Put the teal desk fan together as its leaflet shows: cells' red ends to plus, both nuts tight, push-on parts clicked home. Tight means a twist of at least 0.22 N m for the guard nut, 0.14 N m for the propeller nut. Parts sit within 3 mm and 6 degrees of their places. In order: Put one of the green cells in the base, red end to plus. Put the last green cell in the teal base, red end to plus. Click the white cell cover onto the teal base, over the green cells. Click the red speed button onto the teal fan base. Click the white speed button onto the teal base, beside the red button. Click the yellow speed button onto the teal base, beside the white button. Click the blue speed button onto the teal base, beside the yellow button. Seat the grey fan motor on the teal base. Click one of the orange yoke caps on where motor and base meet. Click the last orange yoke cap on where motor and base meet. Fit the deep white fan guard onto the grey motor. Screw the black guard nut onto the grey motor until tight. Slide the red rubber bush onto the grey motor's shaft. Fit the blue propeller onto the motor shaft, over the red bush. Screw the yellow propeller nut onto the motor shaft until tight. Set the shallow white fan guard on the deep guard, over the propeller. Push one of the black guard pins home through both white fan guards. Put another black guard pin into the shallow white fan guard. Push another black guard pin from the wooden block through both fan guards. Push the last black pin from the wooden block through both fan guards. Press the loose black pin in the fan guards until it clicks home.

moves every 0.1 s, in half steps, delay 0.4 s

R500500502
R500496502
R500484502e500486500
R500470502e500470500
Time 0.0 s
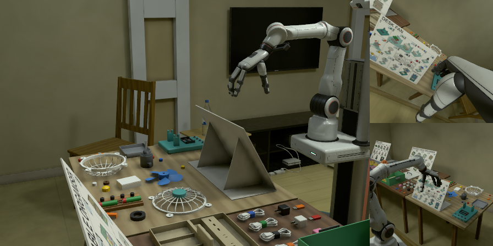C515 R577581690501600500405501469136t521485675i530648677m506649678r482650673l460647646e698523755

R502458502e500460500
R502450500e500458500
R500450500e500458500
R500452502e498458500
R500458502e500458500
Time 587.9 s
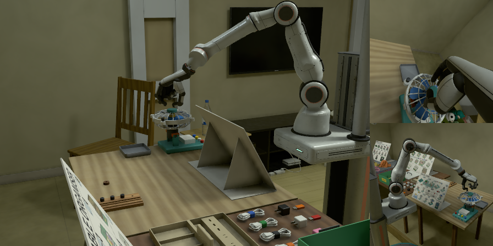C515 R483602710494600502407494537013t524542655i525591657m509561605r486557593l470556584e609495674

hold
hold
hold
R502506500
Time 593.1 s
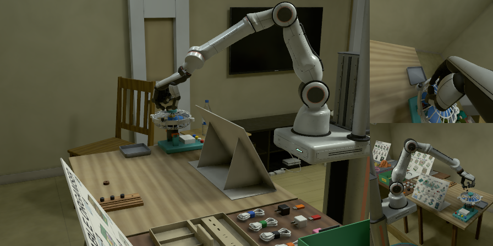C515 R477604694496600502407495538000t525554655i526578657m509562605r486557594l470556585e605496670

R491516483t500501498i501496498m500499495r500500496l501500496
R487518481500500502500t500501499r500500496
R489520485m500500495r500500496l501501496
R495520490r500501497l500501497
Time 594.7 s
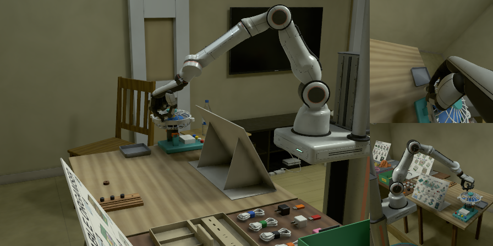C515 R474612689495600502407494538000t524557653i527574656m510562597r486558586l469557578e599499669

Rm500501497r500502498
Rr500502498
hold
R504504502m500501499
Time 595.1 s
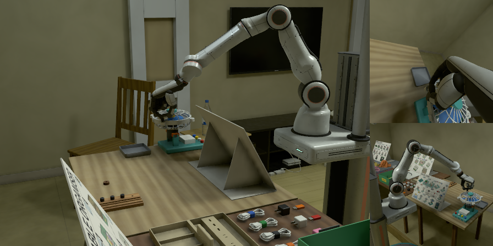C515 R474613689495600502408494538000t524559653i527573656m510562593r486559582l469558575e599499669

R504506502l500501500
R504508500
R502510500
hold
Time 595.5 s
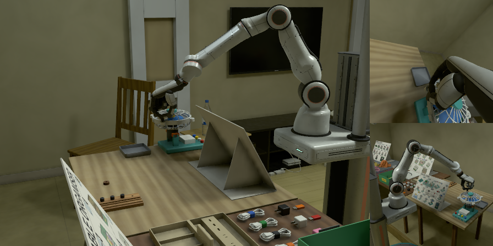C515 R474613689495600502407494538000t524559653i527573656m510563590r486561580l469559572e599499669

hold
hold
hold
R504508502
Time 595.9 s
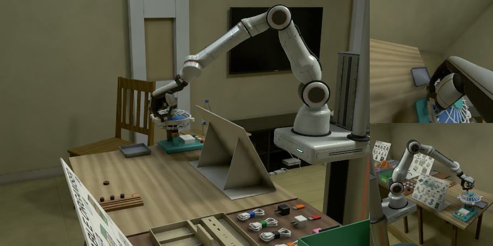C515 R474613689495600502407494538000t524559653i527573656m510564589r486561580l469560572e599499669

hold
hold
hold
R504510500
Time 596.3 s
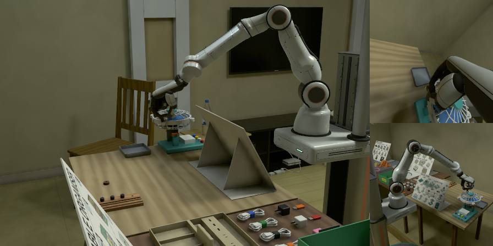C515 R474613689495600502407494538000t524559653i527573656m510564589r486561580l469560572e599499669

R504512500
hold
hold
R504512502
hold
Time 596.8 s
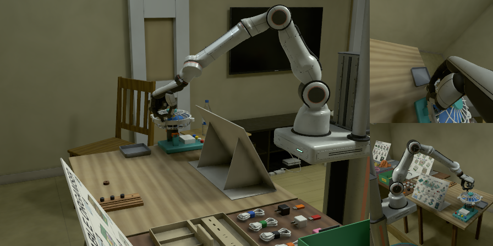C515 R474613689495600502407494538000t524559653i527573655m510564589r486561580l469560572e599499669

hold
hold
hold
R504514500
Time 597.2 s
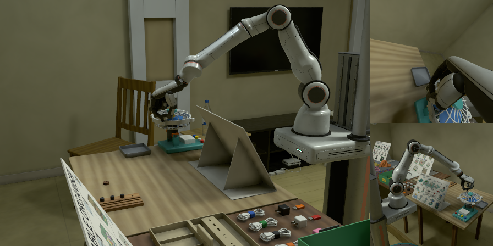C515 R474613689494600502407494537000t524559653i527573655m510564589r486561580l469560572e599499669

hold
hold
hold
hold
hold
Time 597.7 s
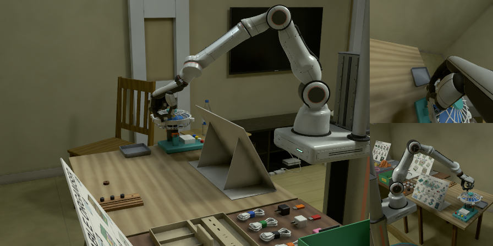C515 R474613689494600502408494538000t524559653i527573655m510564589r486561579l469560572e599499669

hold
hold
R504514502
hold
R504516502
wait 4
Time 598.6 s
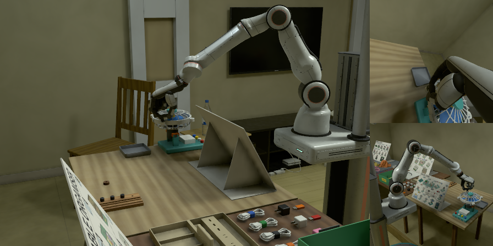C515 R473613689494600502408494537000t524559652i527573655m510564589r486561580l469560572e599499669

hold
hold
R504518502
hold
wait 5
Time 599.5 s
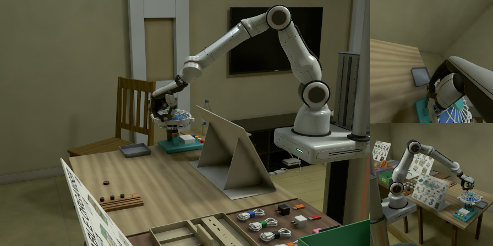C515 R473613689494600502408494538000t524559652i527573655m510564589r486561580l469560572e599499669

R504510502
R504502502r499500500
R504492502t503511494i502490493m500499504r499499502l501499502
R506480502t501495500i499506499m499497510r500499506l502497507
R511466511t500485502i497517501m499499509r500497510l501498507
R517462519t499483503i496517502m499498511r500498507l500498505
R519468521t500488502i498512502m500500503l500499502
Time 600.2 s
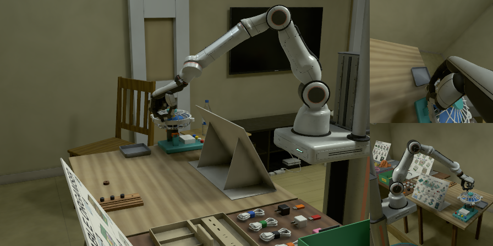C515 R474613689495600502408495538000t524559653i528573656m510564590r485561580l469560573e599499669

R515480519i499504500m500500503r500500503l500500502
R509490511t500499500m500501503l501500502
Rr500500503l501500502
Rr500499502l501500502
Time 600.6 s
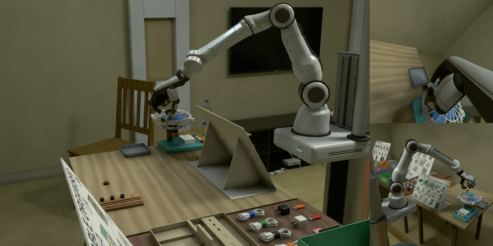C515 R476606692495600502408494538011t524543655i525590657m509561602r486558589l469556580e604496670

Rr500499502l500500502
Rl500499502
hold
hold
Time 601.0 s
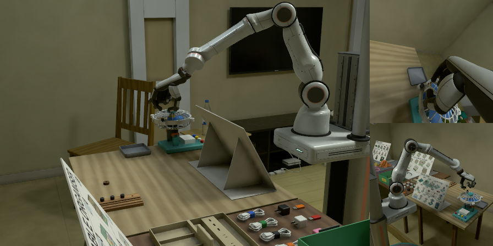C515 R477605694495600502407494538013t524542655i525592657m509562605r486557593l470556583e605496670

R502492500l501500500
R502486500
R502484500
R502486500
R502490500
hold
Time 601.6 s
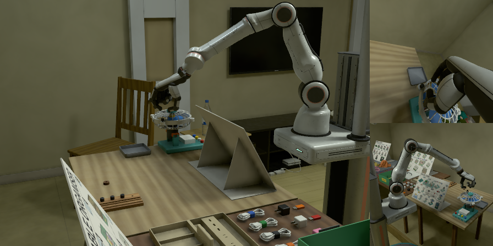C515 R477604694495600502407495538013t524542655i525592657m509562605r486557594l470556584e605496670

hold
hold
Rt518507503i499508504m500499506r500500502
Rt550532498i498550512m498513543r500500524l501497507
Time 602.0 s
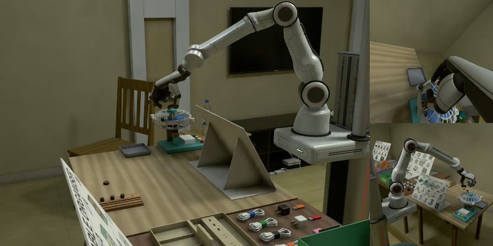C515 R477602694495600502407495538013t524542655i525592657m509562605r486557594l470556584e606496670

Rt564557482i503585500m496573572r495538569l495509540
Rt548575462i508592477m497636544r489612565l481557562
Rt508575450i512559471m500633497r490638520l468607534
Rt488550465i511525481r495605475l477604495
Rt487522484i507505495m501522484r501530484l492548485
Rt494501502i498485515m500498500r501503497l499511491
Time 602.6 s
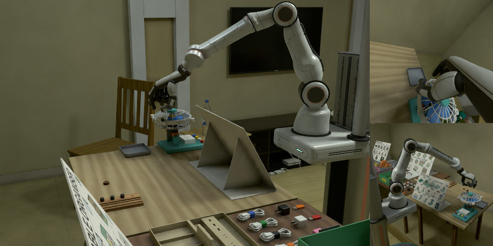C515 R477602694495600502408495538019t574571654i523643669m506579655r485559627l474555599e606496670

Rt497479514i488445537m499439526r501470517l501491507
Rt485459519i486401539m500374504r505403513l510451517
Rt468442510i493390519m503368451r509370465l523402492
Rt456442495i499428502m504421434r508402430l524406451
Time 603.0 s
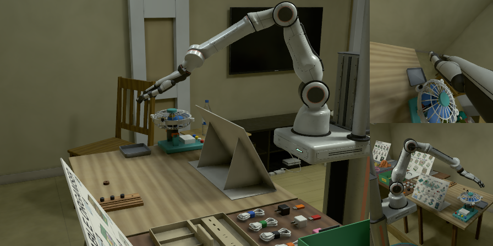C515 R477602694495600502407494538040t584645606i537701640m506711653r476698646l441665630e606496670

Rt468461489i501471496r505463436l507448442
Rt482479492l506489465
Rt493495496i501495499m500497495r500500492l505500491
R502498500498500500500t498497499m500500493l502500495
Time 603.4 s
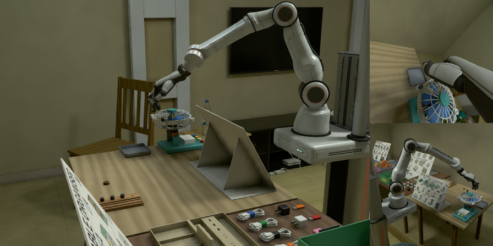C515 R477602694495600502407495538000t565606625i522604683m506584655r481593659l461607647e606496670

R498498494498500498500t497497499i501493498l502501496
R495500490498500496500m500501497
R493500485496500494500t498499499
R495500486496500494500
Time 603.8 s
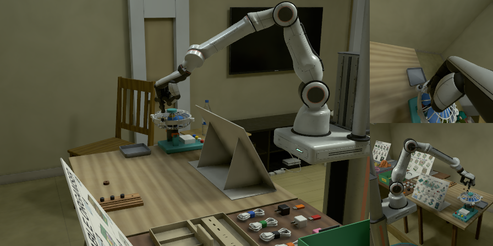C515 R477602694495600502407495538000t533565615i524575679m509562611r486556595l467554589e606496670

hold
hold
R502498500
hold
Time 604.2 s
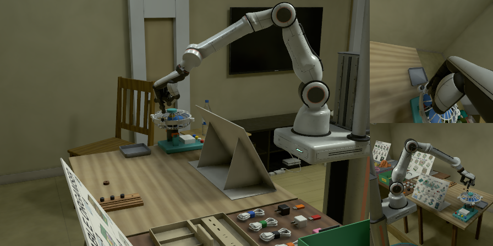C515 R476602691499600500407499538000t530563614i525568677m509562605r486557594l469555585e603497670

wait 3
R498504496
R495508492
R495512492500500498500
R496512496
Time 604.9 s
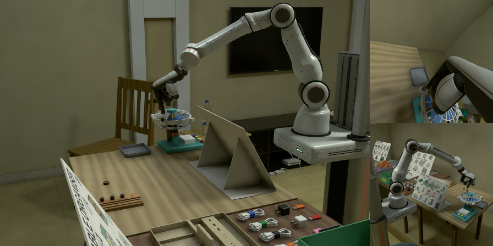C515 R475602691499600500407500538000t530563614i525568677m509562605r486557594l469555585e603497669

R500510498
R502508498
R504506500
R502506500
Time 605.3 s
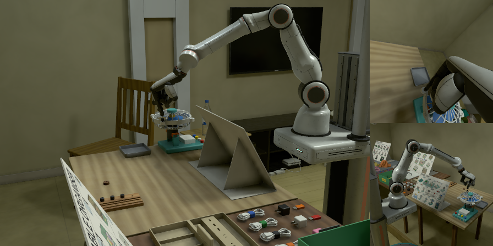C515 R474605689500600500407501538000t530563614i525568677m509562605r486557594l469555585e601498669

R502504500
R502502500
R504502500
hold
